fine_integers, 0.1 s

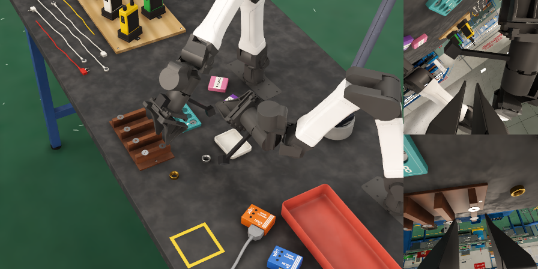R 450 -196 909, 64 0 -76, -1 100 0, 44. L 314 -129 997, -11 -99 -1, 65 -8 76, 16. Camera 1095 893 2207, -40 -57 -71, -82 57 1
44980,-19580,90914,-81,24406,28,4403,31393,-12900,99670,15419,4779,-6447,1600

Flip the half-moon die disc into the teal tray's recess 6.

45360,-19123,89397,-305,24433,109,4355,31665,-12793,100912,15582,2086,-3801,1588
